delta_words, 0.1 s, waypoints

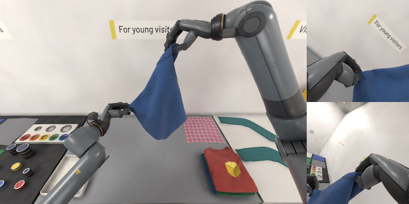R 60 98 453, -53 80 29, -63 -60 50, 0, tips 16 44 121, 24 57 124, 6 57 124, -13 52 121. L -109 339 430, 86 17 49, 49 1 -87, 0, tips 16 -44 121, 24 -57 124, 6 -56 123, -13 -52 121. Base. Head 0 35. Camera 1466, 0 57 82, 100 0 0

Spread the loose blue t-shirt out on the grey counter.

R right 11 down 9 near 5 tipnear 1 cw 6 tipright 2 open 1t505525486i498482492m500490495r500500500 L left 12 up 14 near 3 ccw 4 tipleft 6t505473485i498520491m500507496r500500500 B500500500 E500504
